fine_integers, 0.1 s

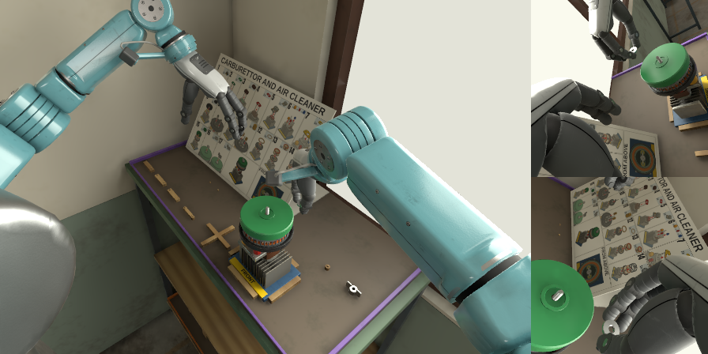R 564 -109 211, 0 0 -100, 81 59 0, 12, tips 16 33 124, 24 60 125, 7 60 125. L 604 123 265, 1 0 -100, -19 98 0, 96, tips 15 12 123, 24 -106 124, 6 -106 125. Base. Camera 160 -263 620, 67 38 -64, 52 -85 4
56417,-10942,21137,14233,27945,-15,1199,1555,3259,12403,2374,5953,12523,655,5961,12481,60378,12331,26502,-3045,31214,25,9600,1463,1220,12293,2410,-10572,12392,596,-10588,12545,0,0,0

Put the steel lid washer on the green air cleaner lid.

53851,-6923,22037,14231,27956,-16,0,1625,3884,12231,2283,5697,12445,648,5660,12352,60365,12339,26525,-3047,31210,15,9598,1466,1234,12288,2414,-10576,12390,595,-10582,12539,8,13,2
